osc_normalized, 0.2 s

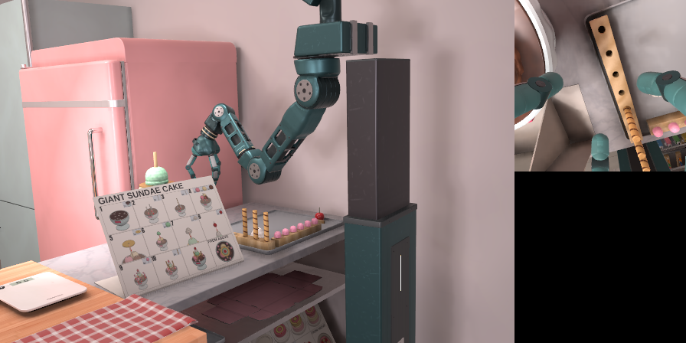R 563 -25 229, 1 -3 -100, -79 -61 1, 76, tips 0 -46 152, 40 23 153, -40 23 152. Base. Camera -756 1314 563, 62 -76 -16, -78 -63 -4

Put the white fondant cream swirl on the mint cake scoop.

[-0.175, -0.137, -0.203, 0.016, 0.004, -0.001, -0.04, 0.000, 0.000, 0.000, 0.000, 0.000, 0.000, 0.000, 0.000, 0.000, 0.000, 0.000, 0.000]
